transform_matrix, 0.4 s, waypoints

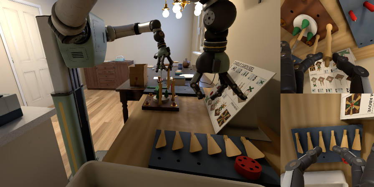R 596 -410 203, 3 15 -99, 98 -20 0, 21, tips 0 -20 145, 23 100 132, 0 19 147, -23 99 132. L 547 108 217, 23 -34 -91, 79 61 -3, 17, tips 0 19 145, 23 -86 142, 0 -16 146, -23 -83 142. Base. Camera 389 -868 371, -4 95 -32, 100 3 -5
right matrix: 0.195 0.981 0.026 0.596 0.970 -0.196 0.146 -0.410 0.149 -0.004 -0.989 0.203; gripper: 0.021; thumb: 0.000 -0.020 0.145; index: 0.023 0.100 0.132; middle: 0.000 0.019 0.147; ring: -0.023 0.099 0.132
left matrix: -0.563 0.795 0.226 0.547 0.720 0.606 -0.337 0.108 -0.405 -0.027 -0.914 0.217; gripper: 0.017; thumb: 0.000 0.019 0.145; index: 0.023 -0.086 0.142; middle: 0.000 -0.016 0.146; ring: -0.023 -0.083 0.142
base: 0.000 0.000 0.000

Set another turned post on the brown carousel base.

right matrix: 0.195 0.981 0.026 0.595 0.970 -0.196 0.147 -0.410 0.149 -0.003 -0.989 0.203; thumb: 0.000 -0.021 0.145; index: 0.023 0.103 0.129; middle: 0.000 0.018 0.147; ring: -0.023 0.103 0.129
left matrix: -0.528 0.825 0.200 0.500 0.747 0.564 -0.352 0.086 -0.404 -0.036 -0.914 0.191; gripper: 0.003; thumb: 0.000 0.013 0.143; index: 0.023 -0.091 0.138; middle: 0.000 -0.007 0.143; ring: -0.023 -0.083 0.143
